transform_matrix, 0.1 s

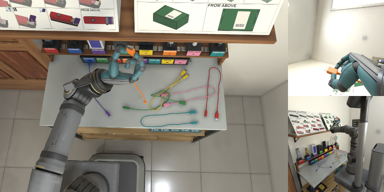R 411 -184 692, 62 -34 71, -45 -89 -4, 6, tips 13 25 91, 15 50 92, 5 38 53. Base. Camera 166 -216 1145, 29 1 -96, 3 -100 0
matrix: -0.643 -0.447 0.622 0.411 0.293 -0.894 -0.339 -0.184 0.708 -0.035 0.706 0.692; gripper: 0.006; thumb: 0.013 0.025 0.091; index: 0.015 0.050 0.092; middle: 0.005 0.038 0.053
base: 0.000 0.000 0.000

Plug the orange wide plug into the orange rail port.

matrix: -0.483 -0.452 0.750 0.415 0.196 -0.890 -0.411 -0.191 0.853 -0.051 0.519 0.675; gripper: 0.000; thumb: 0.015 0.036 0.086; index: 0.017 0.039 0.085
